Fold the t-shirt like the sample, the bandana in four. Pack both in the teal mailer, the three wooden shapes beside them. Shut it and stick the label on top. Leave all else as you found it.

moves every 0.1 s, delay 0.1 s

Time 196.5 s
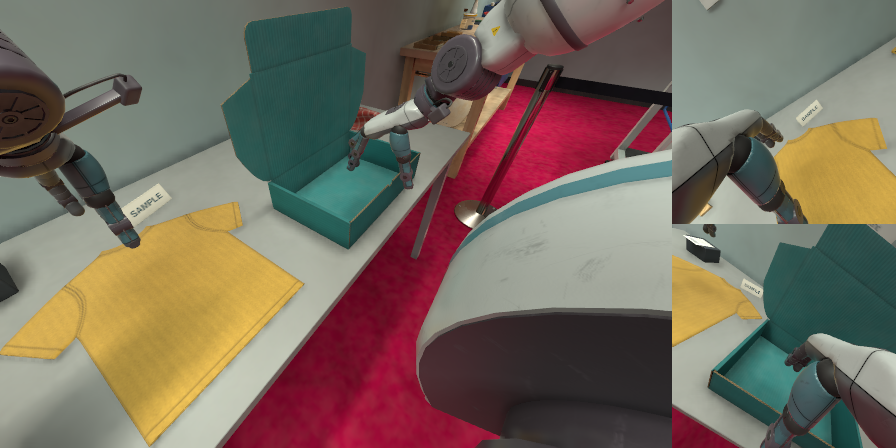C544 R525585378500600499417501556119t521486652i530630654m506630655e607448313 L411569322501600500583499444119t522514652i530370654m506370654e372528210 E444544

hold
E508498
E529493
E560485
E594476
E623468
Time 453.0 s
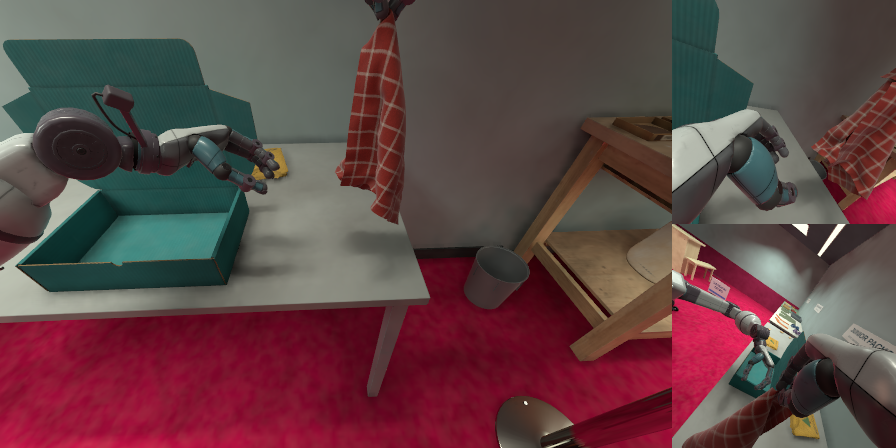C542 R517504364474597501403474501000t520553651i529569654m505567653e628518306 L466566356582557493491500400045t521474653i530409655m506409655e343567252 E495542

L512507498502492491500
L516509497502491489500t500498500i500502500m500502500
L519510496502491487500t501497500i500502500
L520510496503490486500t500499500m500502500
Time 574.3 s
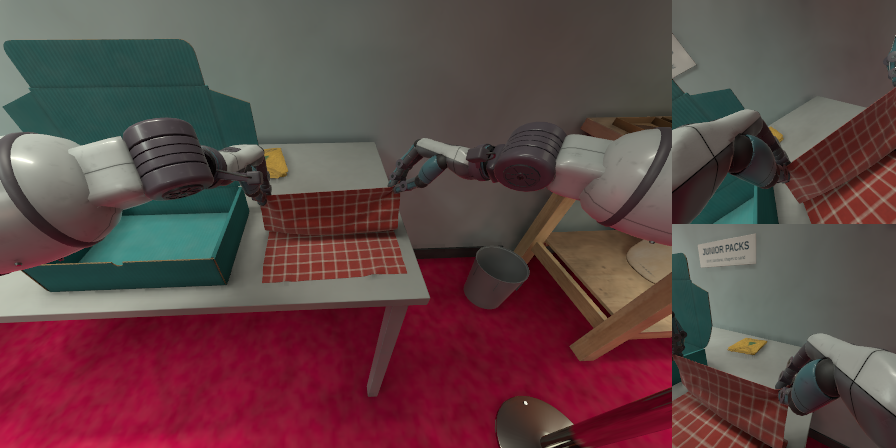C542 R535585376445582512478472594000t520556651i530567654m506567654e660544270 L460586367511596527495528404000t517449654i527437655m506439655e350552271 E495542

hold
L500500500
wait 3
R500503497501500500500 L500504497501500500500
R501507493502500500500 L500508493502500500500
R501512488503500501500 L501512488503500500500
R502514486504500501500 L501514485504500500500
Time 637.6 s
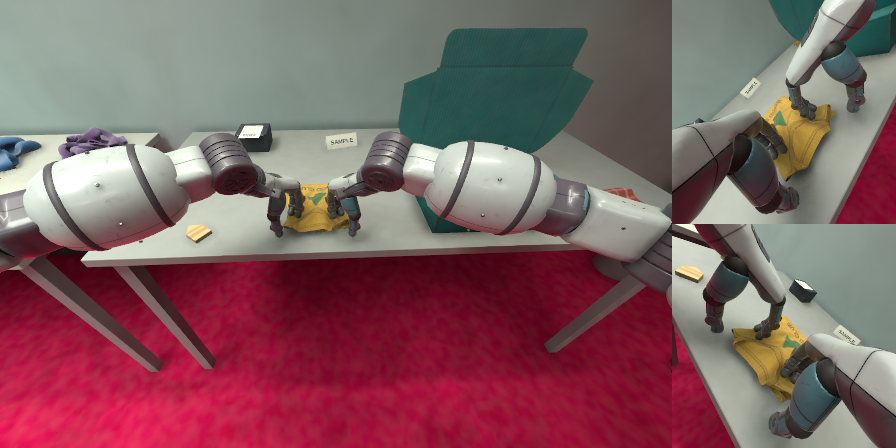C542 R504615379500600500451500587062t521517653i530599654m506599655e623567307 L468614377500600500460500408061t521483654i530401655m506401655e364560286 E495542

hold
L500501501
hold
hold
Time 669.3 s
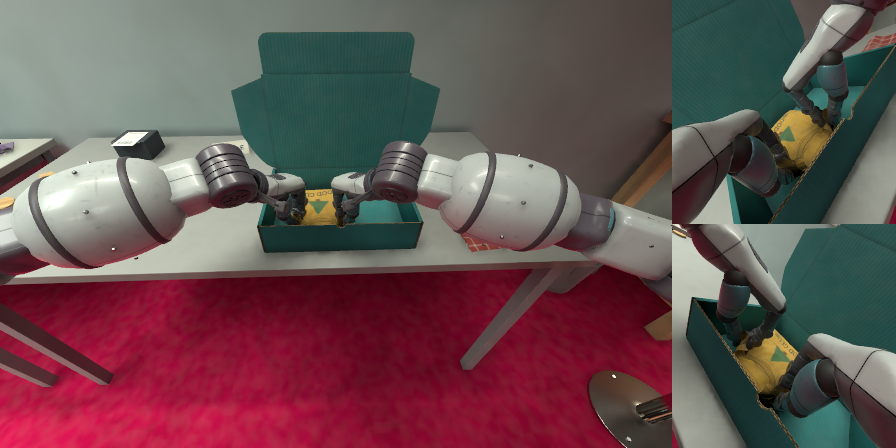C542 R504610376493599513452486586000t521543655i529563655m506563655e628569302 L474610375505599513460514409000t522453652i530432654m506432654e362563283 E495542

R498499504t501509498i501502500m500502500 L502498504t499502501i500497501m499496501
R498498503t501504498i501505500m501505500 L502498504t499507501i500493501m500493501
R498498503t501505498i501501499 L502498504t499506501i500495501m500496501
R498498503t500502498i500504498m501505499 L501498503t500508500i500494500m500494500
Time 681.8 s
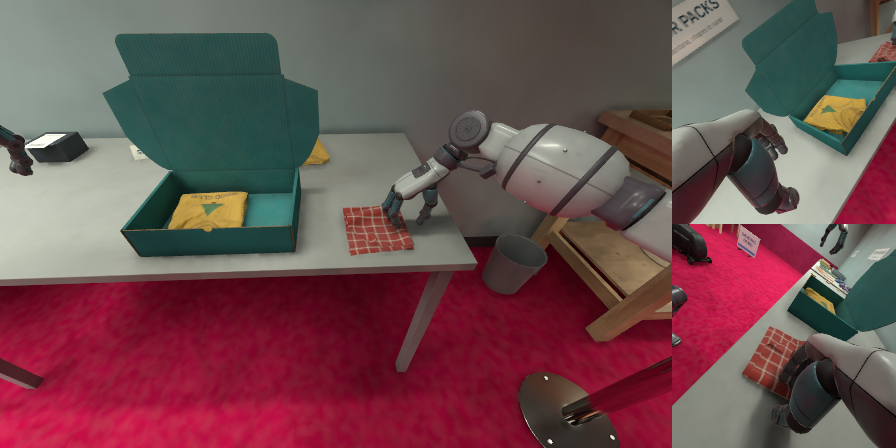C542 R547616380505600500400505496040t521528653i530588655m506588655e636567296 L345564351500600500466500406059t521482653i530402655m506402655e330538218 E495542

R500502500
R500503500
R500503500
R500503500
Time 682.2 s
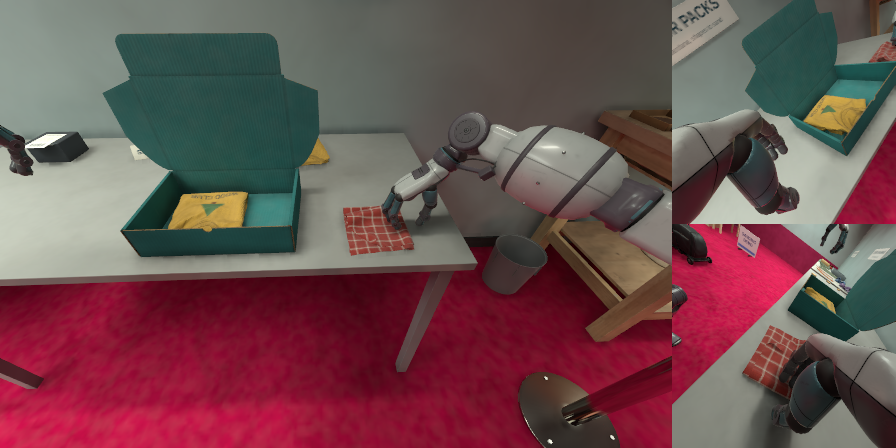C542 R547617380505600500400505496040t521528653i530588655m506588655e636567295 L345564351500600500466500406059t521482653i530402655m506402655e330538218 E495542

R500502500
R500503500
hold
R501502500
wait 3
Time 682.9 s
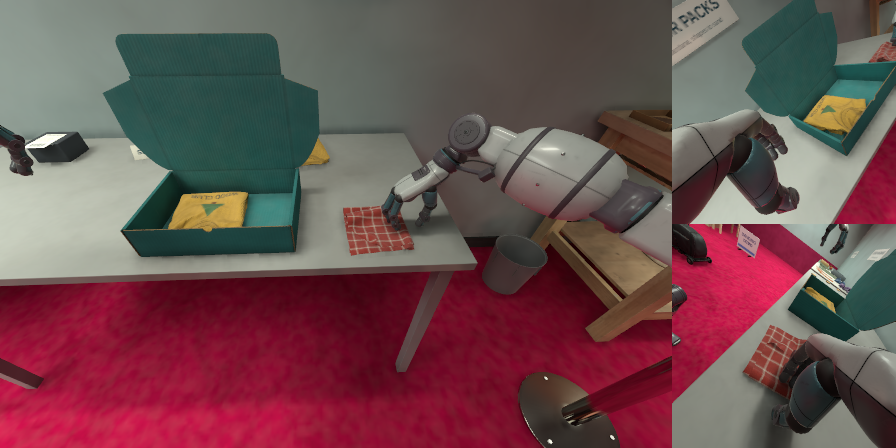C542 R547617380505600500400505496039t521528653i530588654m506588654e636568295 L345564351500600500466500406059t521482653i530402655m506402655e330538218 E495542

hold
R501502500m500501500
R504502501i500501500
R509502501
R515502502
R520502502
R524501502
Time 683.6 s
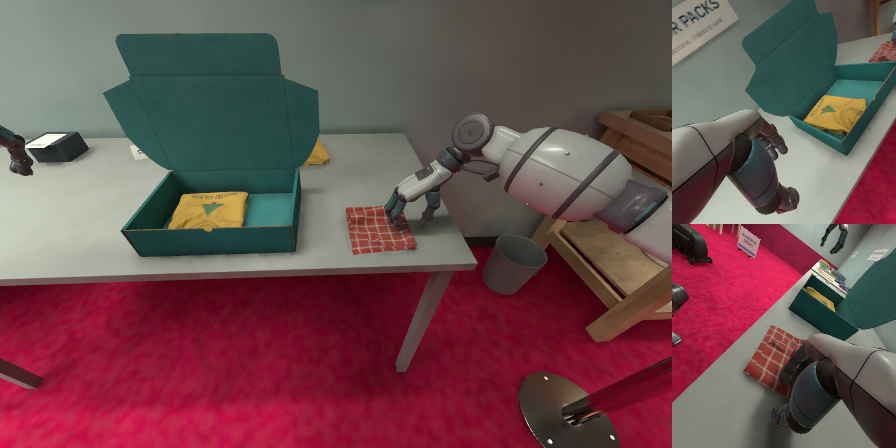C542 R551617381505600500400505496040t521528653i530589654m506589654e638567294 L345564351500600500466500406059t521482653i530402655m506402655e330538218 E495542

R525501502
R525502502
R525502502
R525502502m500499500
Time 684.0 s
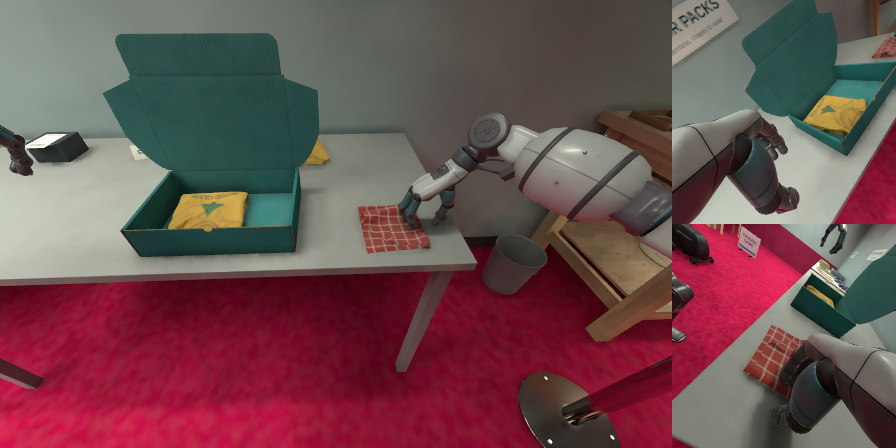C542 R560617382505600500400505496040t521528653i530589654m506589654e641567291 L345564351500600500466500406059t521482653i530402655m506402655e330538218 E495542

R525502502i501499500
R525502502i501499501
R525502502
R524502502i500499501m500500501
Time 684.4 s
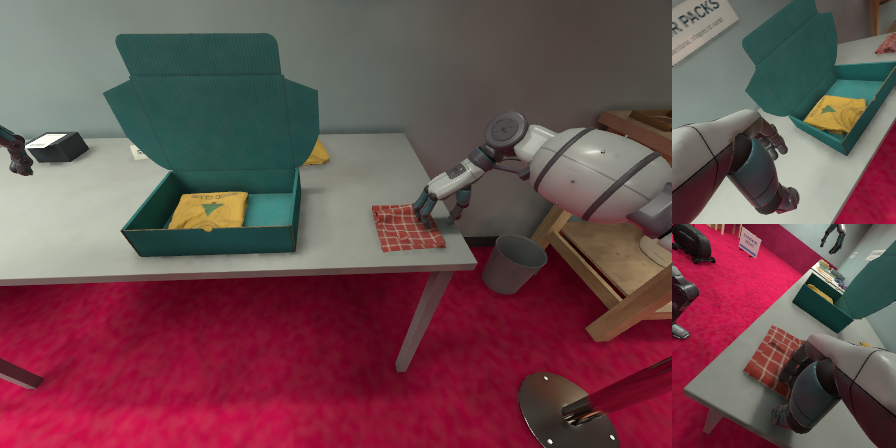C542 R571617382505600500400505496040t521528653i530588655m506588654e644566288 L345564351500600500466500406059t521482653i530402655m506402655e330538218 E495542

R522503502500500501500
R520503502500500505500
R518505501499500509500i499499499
R517506501499500513500
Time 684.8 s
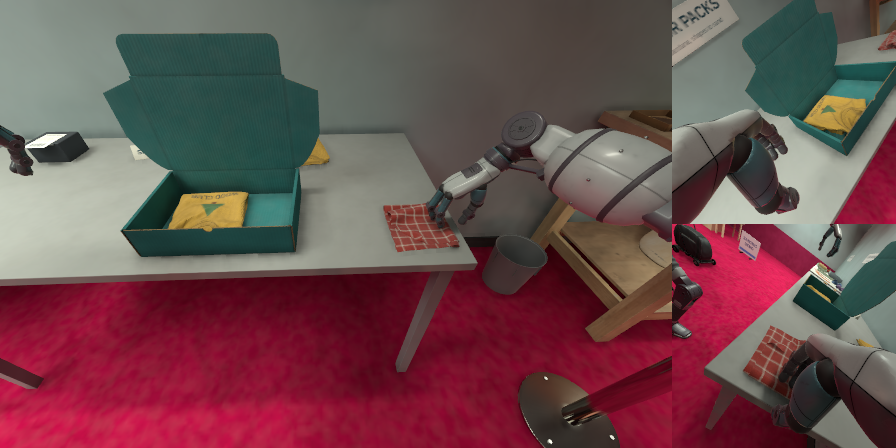C542 R579617383499600500400499496040t521528653i530588656m506588655e646567285 L345564351500600500466500406059t521482653i530402655m506402655e330538218 E495542

R516506501499500516500
R514507501499500517500m500500499
R512507501499500517500
R510507501499500516500i500501500
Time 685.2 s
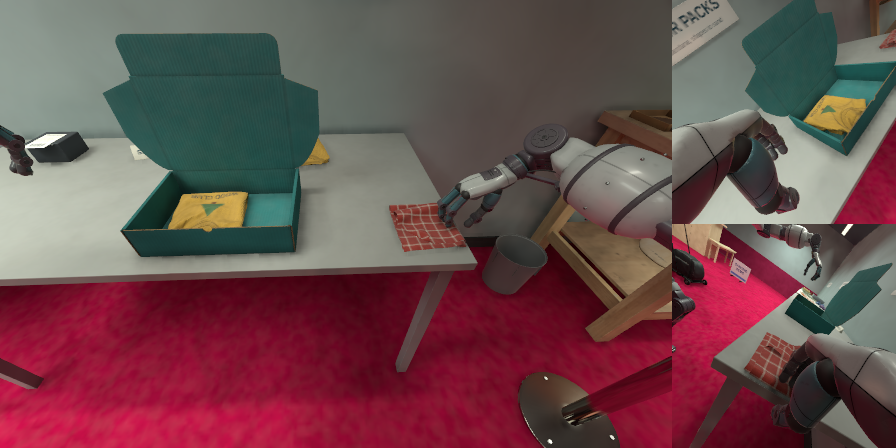C542 R584619383477597499403477496039t521528653i529587655m506589655e647572281 L345564351500600500466500406059t521482653i530402655m506402655e330538218 E495542

R509507501499500517500
R508507500499500517500m500499500
R507508500499500517500
R506508501500500517500
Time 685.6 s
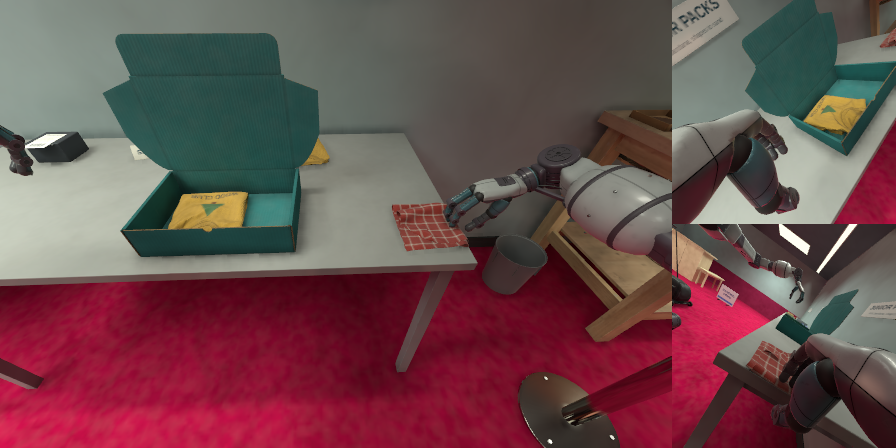C542 R587621383454589498411454496040t521528653i530588655m506589654e645579280 L345564351500600500466500406059t521482653i530402655m506402655e330538218 E495542

R504508501500500516500
R503508501499500515500
R502506500499500512500
Ri501498500m501498500
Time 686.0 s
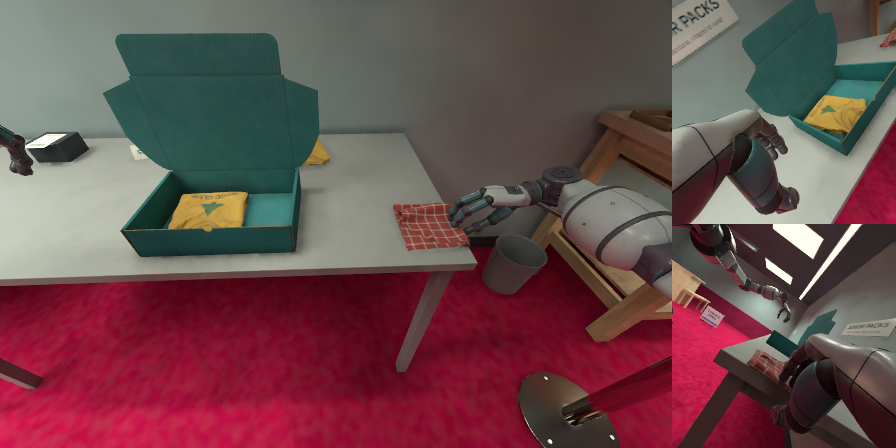C542 R588623384435576498424435497040t521528653i530589655m506589654e640586282 L345564351500600500466500406059t521482653i530402655m506402655e330538218 E495542

hold
hold
Rm500498500
hold
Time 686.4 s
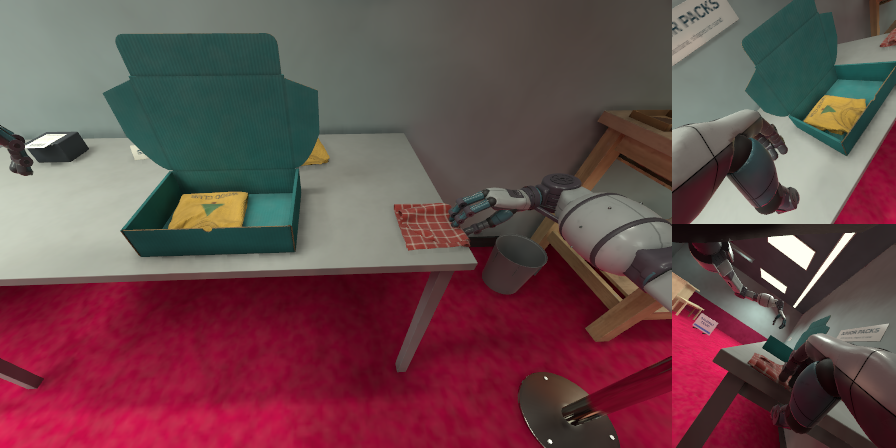C542 R587623384433574498426433497040t521528653i530589655m506588655e640586282 L345564351500600500466500406059t521482653i530402655m506402655e330538218 E495542

R500500500t500501500i499498500m499499500
R500497500t500505499i499496499m499498499
R498495500499499499500t500501500i499498500m499499500
R495494500m500499500
R493497499i500501500
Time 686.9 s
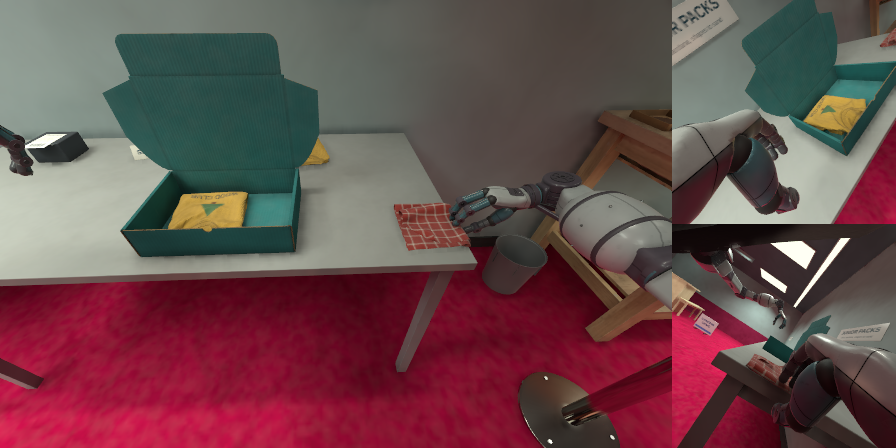C542 R586622384434575496425434497036t521530653i529586655m505587654e640586282 L345564351500600500466500406059t521482653i530402655m506402655e330538218 E495542

R494500499
R496503500
R498505500
R499506500
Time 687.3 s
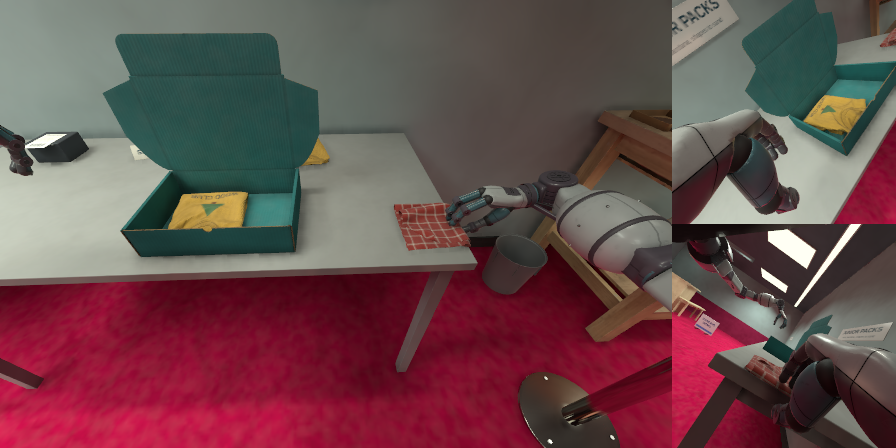C542 R585623383434575496425434497037t521529653i529587654m506587655e640587282 L345564351500600500466500406059t521482653i530402655m506402655e330538218 E495542

R500505500
hold
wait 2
R499502500
hold
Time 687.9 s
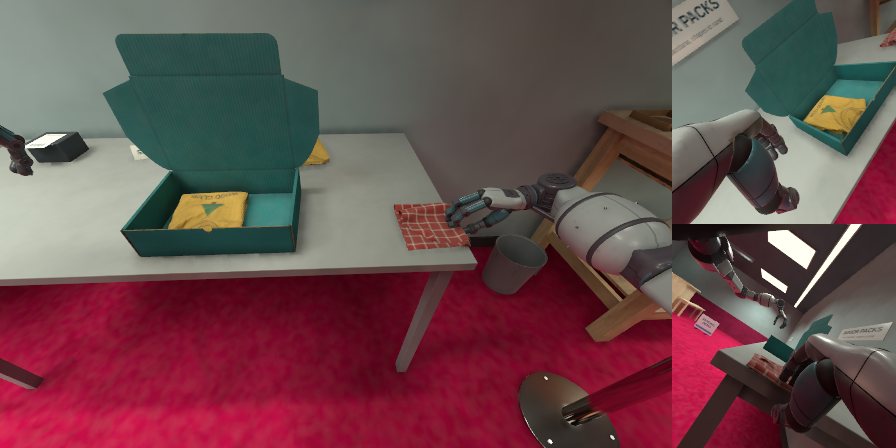C542 R585623383433575497426433496038t521529653i529587654m506588655e639587282 L345564351500600500466500406059t521482653i530402655m506402655e330538218 E495542

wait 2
R501502500i501500501
R503501501
R505501501
R506502501
R506501500i500499499m500498499
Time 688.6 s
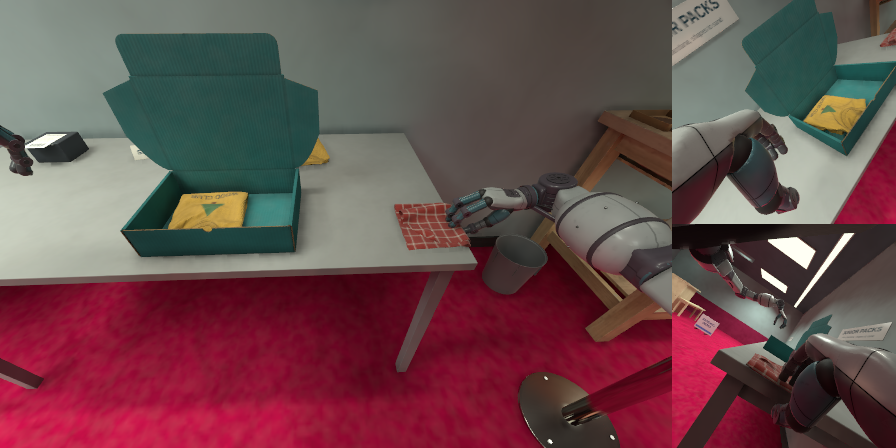C542 R586623384433575496426433497038t521529653i530588655m506588655e639587282 L345564351500600500466500406059t521482653i530402655m506402655e330538218 E495542

R505501500i500498499
R504501500m500497499
R503501500
Ri499499500
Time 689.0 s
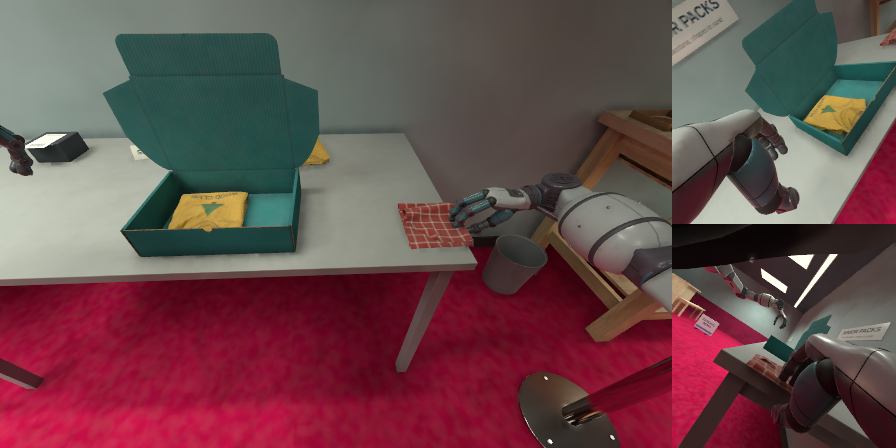C542 R588623384433575496426433496038t521529653i530587655m506588654e639587282 L345564351500600500466500406059t521482653i530402655m506402655e330538218 E495542

hold
hold
R499501501500501500500t500502500i500497500m500497500
R499500501t501504499i500496499m500499499
R499499501t500501500i500498500m500499500
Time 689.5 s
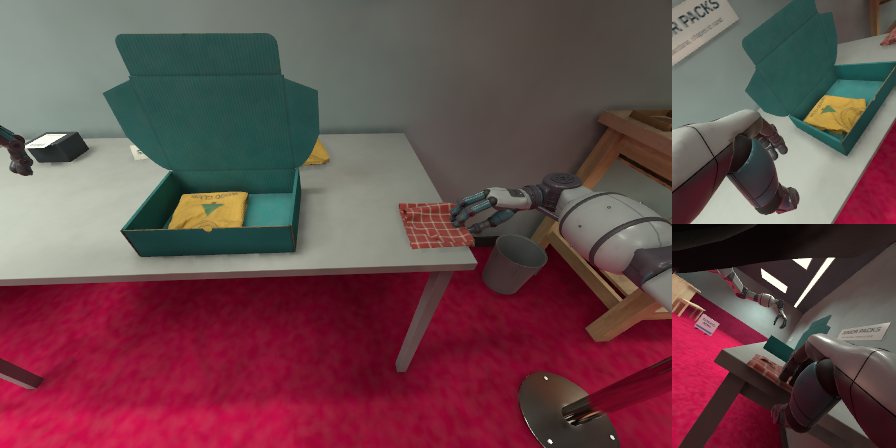C542 R588623384433574497426433497036t521530653i530586655m506587654e640587282 L345564351500600500466500406059t521482653i530402655m506402655e330538218 E495542

R498499501t500503500i500496500m500496500
R498499500i500496500
R498499500t500503500i500495500m500496500
R499499500t500503500i500495500m500495500
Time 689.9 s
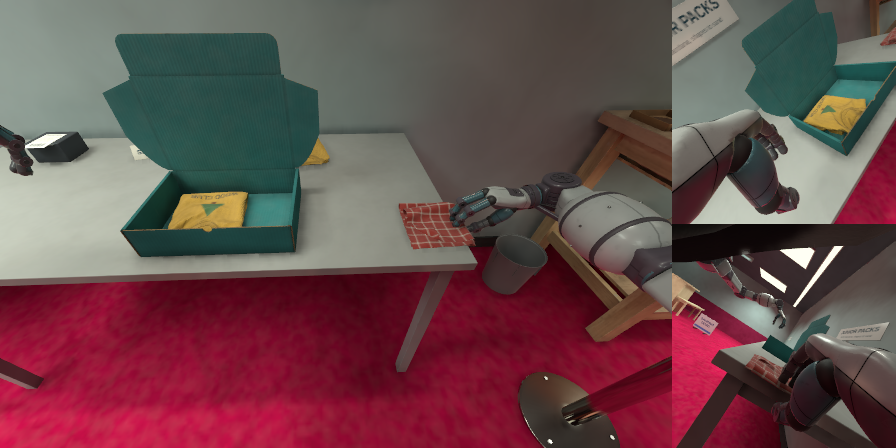C542 R587623384433575497426433497030t522533653i530583655m506584654e640587282 L345564351500600500466500406059t521482653i530402655m506402655e330538218 E495542

R499499500t500503500i500495500m500495500
R500499500i500495500m500495500
R500499500t500503501i500495500m500495500
R500499500i500495500m500494500
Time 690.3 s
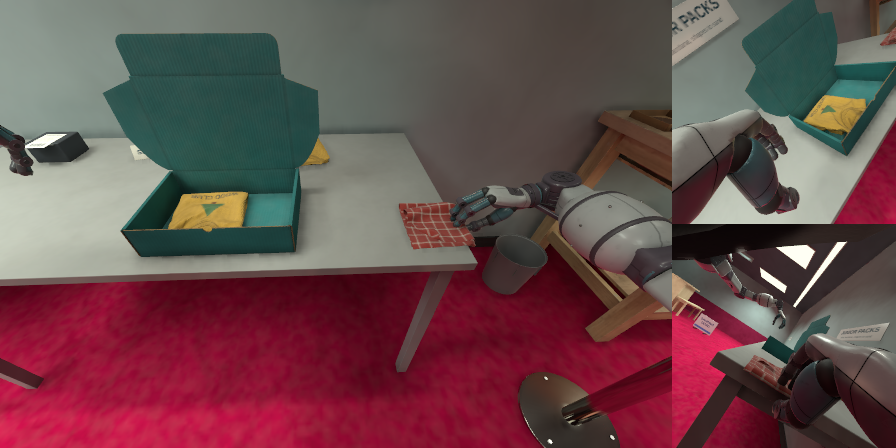C542 R587622384433574497426433497023t522536653i530579655m506580655e640587282 L345564351500600500466500406059t521482653i530402655m506402655e330538218 E495542

R499499500t500504500i500495499m500494499
R499499500t500506499i500496499m500495499
R500499500i500495499m500497499
R500499500t501513496i500491497m500496498
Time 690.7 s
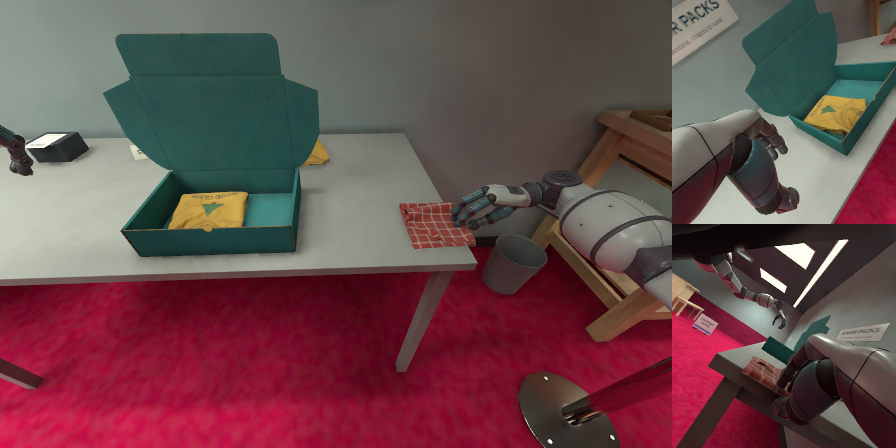C542 R587621384433574497426433497013t522541653i530574655m506575655e640586282 L345564351500600500466500406059t521482653i530402655m506402655e330538218 E495542

R500499500t502521493i500485495m501493497
R499499500t502524490i500483493m501491496
R499500500t502519492
Rt502517493i499484494m500495498
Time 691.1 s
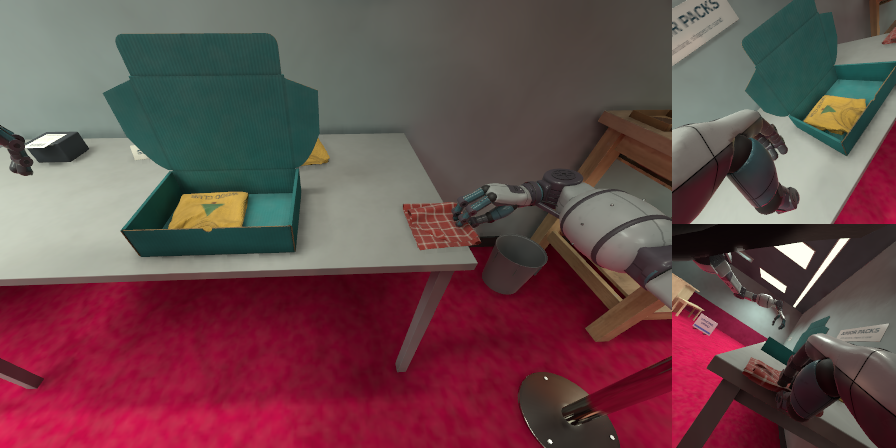C542 R587620384433575497426433497000t522551650i531569654m506569652e640586282 L345564351500600500466500406059t521482653i530402655m506402655e330538218 E495542

hold
R499501500m500496499
Rt502518493i498483493m500495498
hold
hold
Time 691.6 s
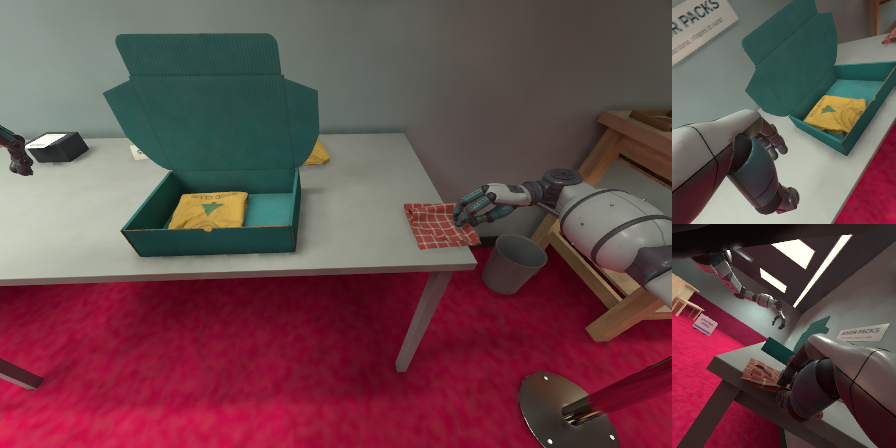C542 R586620384433574497426433497000t521552650i529570654m506568652e640586281 L345564351500600500466500406059t521482653i530402655m506402655e330538218 E495542

Ri500482493
hold
R499498501500500499500
R499491500501500497500t503518493m500495499
R498482500501500495500
R497474500500500493500t503519493i499482493
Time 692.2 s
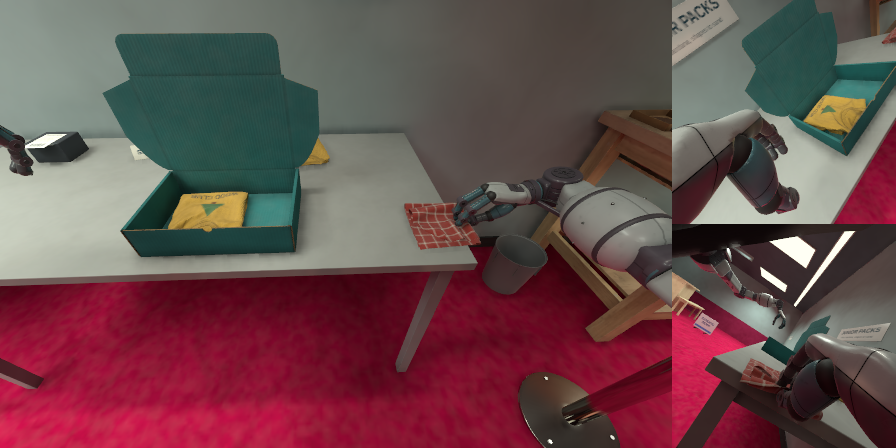C542 R586618384435576497424435497000t522552650i530569654m506567652e642584280 L345564350500600500466500406059t521482653i530402655m506402655e330538218 E495542

R494471500500500492500i499481493m501495498e510480500
R491471500501500492500
R489471500501501492500t502520492i498480492m501494498
R487473500500501492500
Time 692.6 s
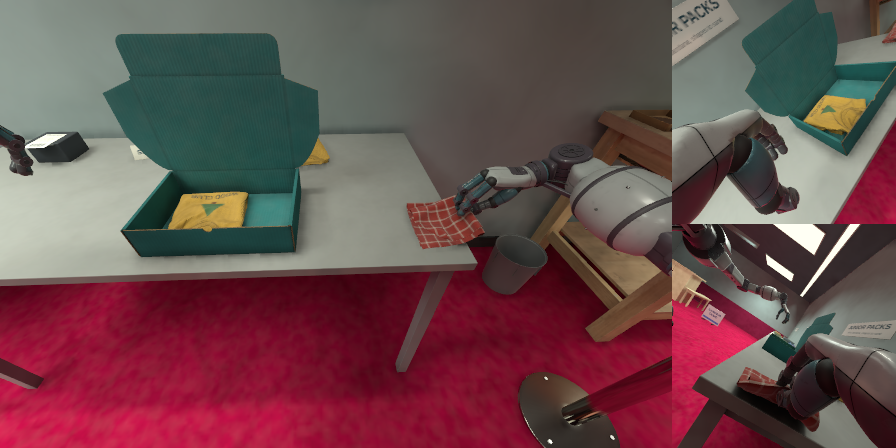C542 R584607384444583498417444496000t522552651i531569655m506566653e645577281 L345564351500600500466500406059t521482653i530402655m506402655e330538218 E495542

R486472500500500492500m500494497
R484473501500500492500t503521491i499480492
R483474502501500492500e501484506
R482476502501500492500
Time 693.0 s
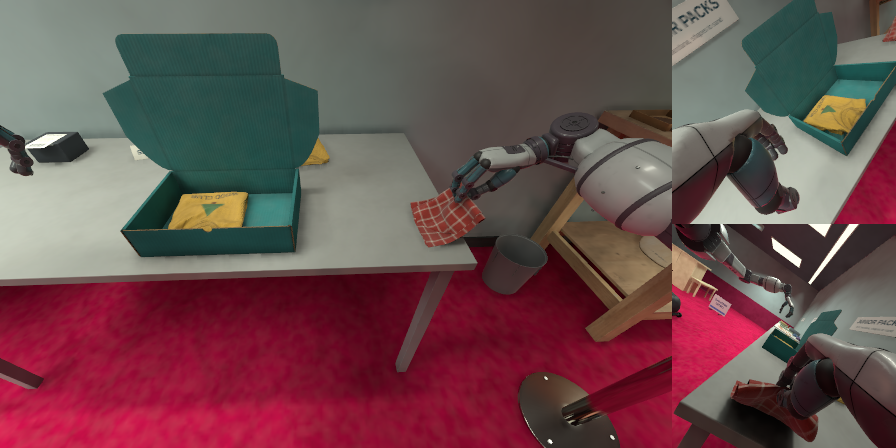C542 R578596384455589498411455497000t522552651i531569655m506566653e646571283 L345564351500600500466500406059t521482653i530402655m506402655e330538218 E495542

R481477501500500492500
R479477502500500492500m500494497
R478479503500500492500
R477480503501500492500i497480491
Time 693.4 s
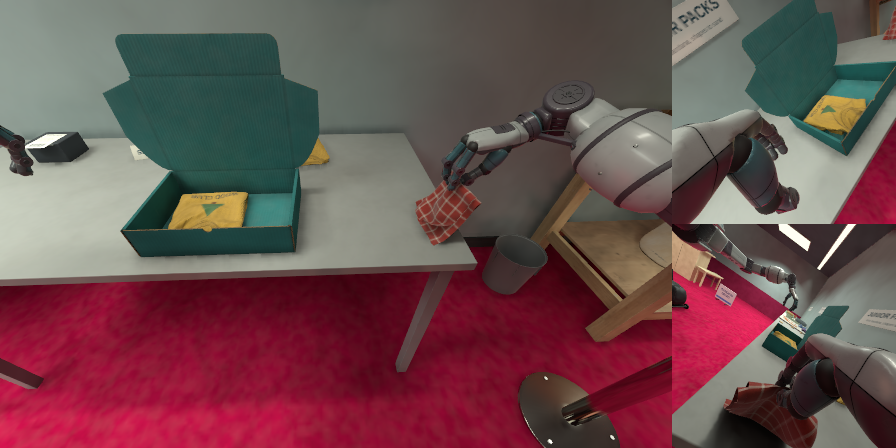C542 R570586385466594498406466496000t522552651i532568655m506565653e644566288 L345564351500600500466500406059t521482653i530402655m506402655e330538218 E495542

R476480503501500493500
R475481503500500493500e491486514
R476482503500500493500
R476481503501500492500
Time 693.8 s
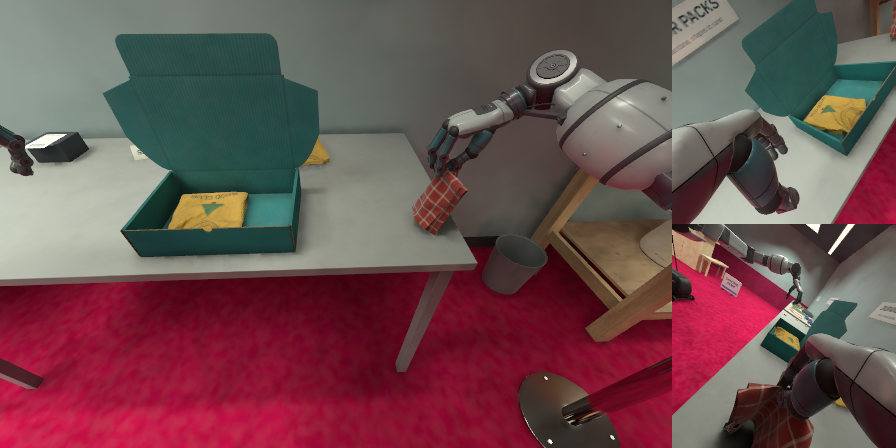C542 R561579386476597499403476496000t520552651i528569655m505565653e640561294 L345564351500600500466500406059t521482653i530402655m506402655e330538218 E495542

R475482502501500493500
R476482502500500494500
R476482502500500496500
R476482502501500496500
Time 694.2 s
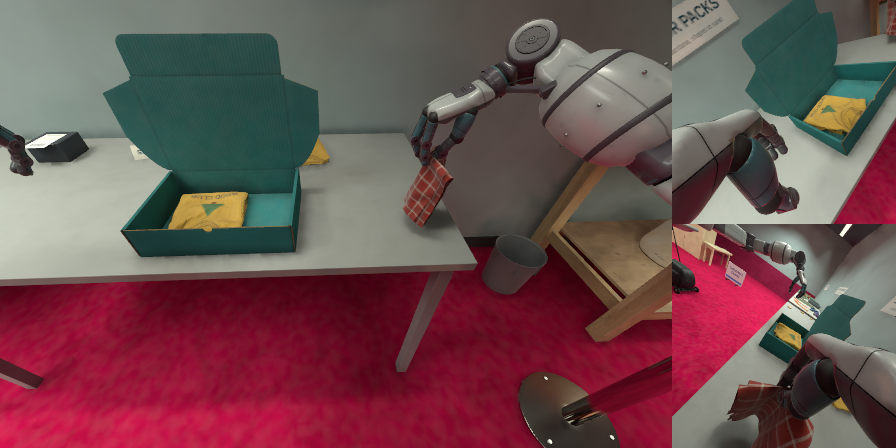C542 R551571387486599499401486496000t520552651i528569655m505565653e634556301 L345564351500600500466500406059t521482653i530402655m506402655e330538218 E495542

R475483502501500496500
R475483502500500496500e485486515
R475484501500500496500
R475483501501500496500
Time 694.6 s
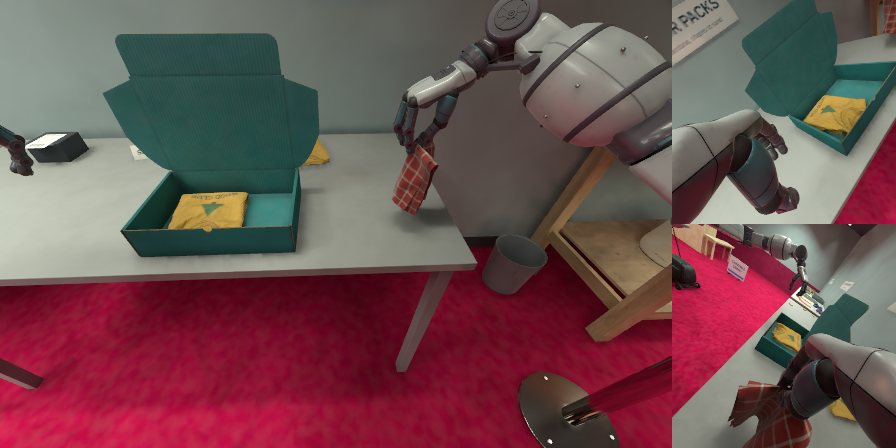C542 R541564388492600499400491496000t520552651i528569655m505565653e628551307 L345564351500600500466500406059t521482653i530402655m506402655e330538218 E495542

R474484501501500495500
R474484501500500495500
R477486501500501496500
R483490501
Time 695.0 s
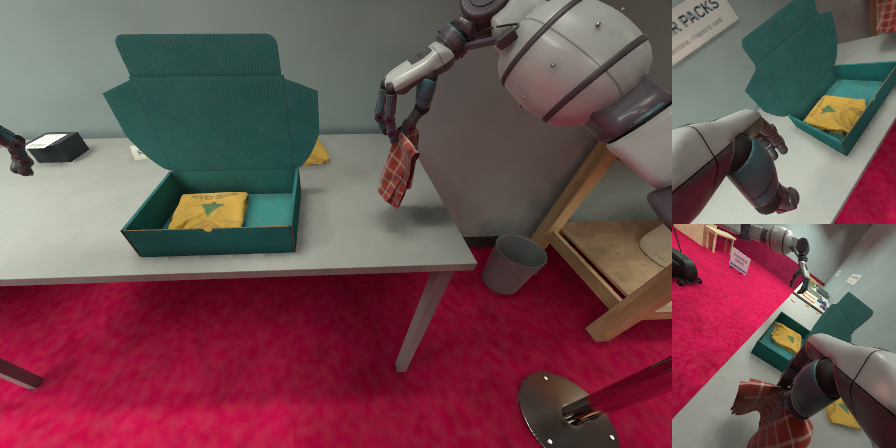C542 R531558389498600500400498496000t520552651i528569655m505565653e620547313 L345564351500600500466500406059t521482653i530402655m506402655e330538218 E495542

R491494501501500499500
R496498500
hold
hold
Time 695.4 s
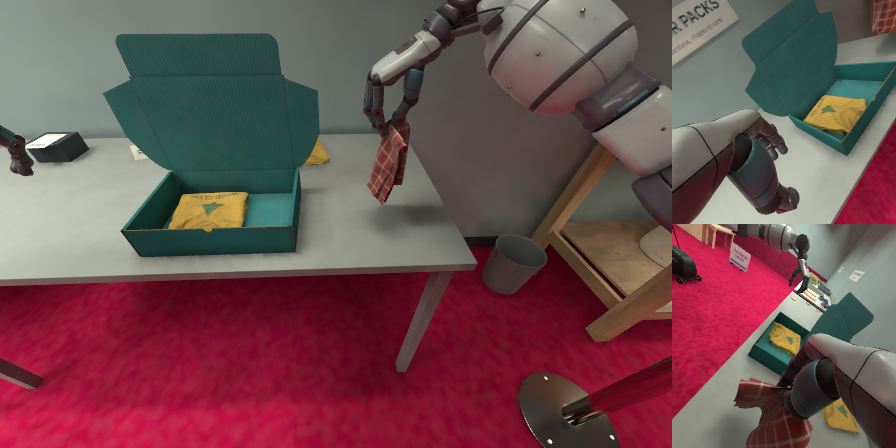C542 R527556389500600501400500496000t520552651i528569655m505565653e618546315 L345564351500600500466500406059t521482653i530402655m506402655e330538218 E495542

hold
hold
hold
hold
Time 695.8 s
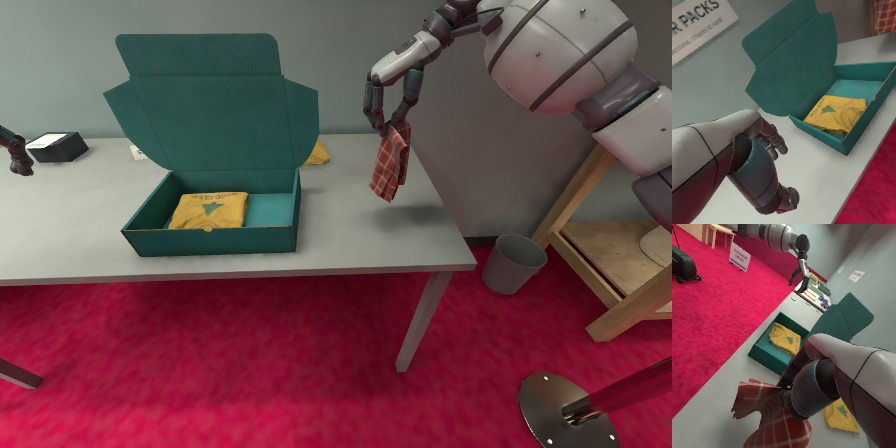C542 R527556389500600501400500496000t520552651i528569655m505565653e618546314 L345564351500600500466500406059t521482653i530402655m506402655e330538218 E495542

R500500500499500499500
hold
R500500500500500500500
hold
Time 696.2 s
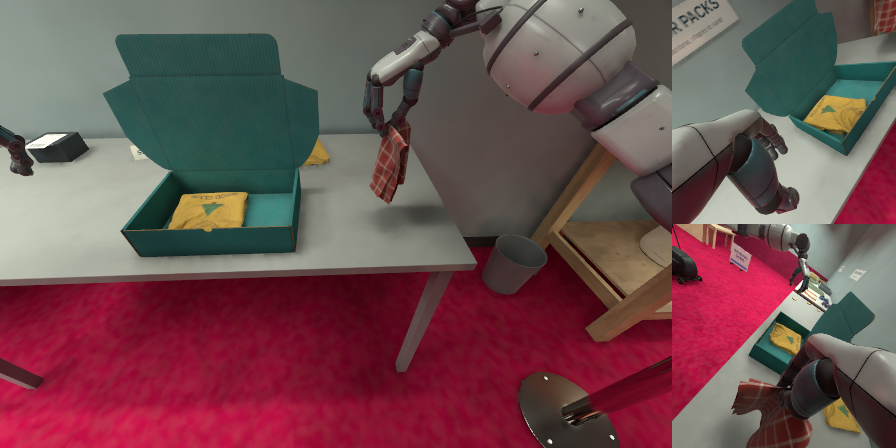C542 R527556389501600500400501496000t520552651i528569655m505565653e618546315 L345564351500600500466500406059t521482653i530402655m506402655e330538218 E495542

hold
hold
hold
hold
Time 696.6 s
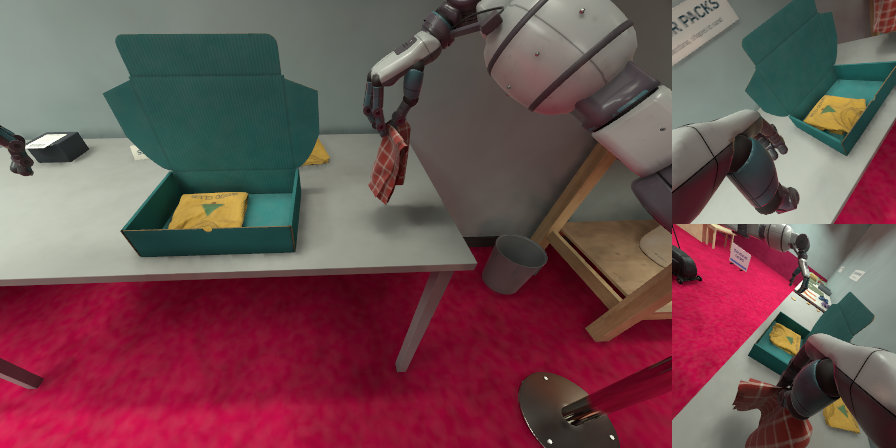C542 R527556389500600500400500496000t520552651i528569655m505565653e618546315 L345564351500600500466500406059t521482653i530402655m506402655e330538218 E495542

hold
hold
hold
hold
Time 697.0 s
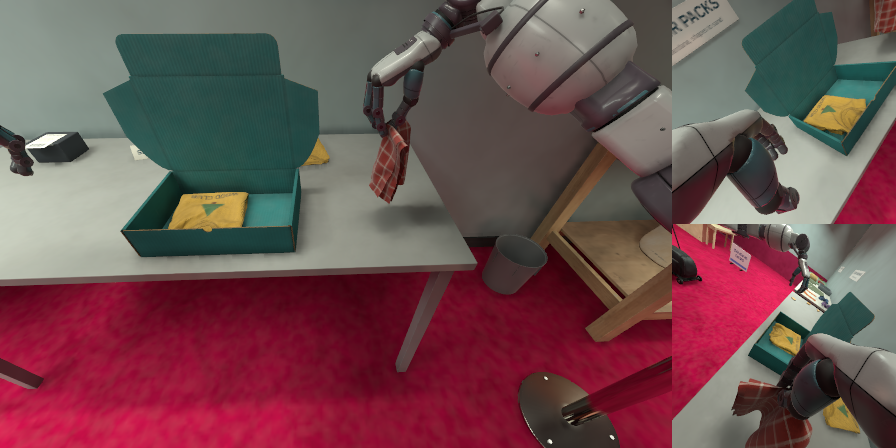C542 R527556389500600500400500496000t520552651i528569655m505565653e618546315 L345564351500600500466500406059t521482653i530402655m506402655e330538218 E495542

hold
hold
hold
hold
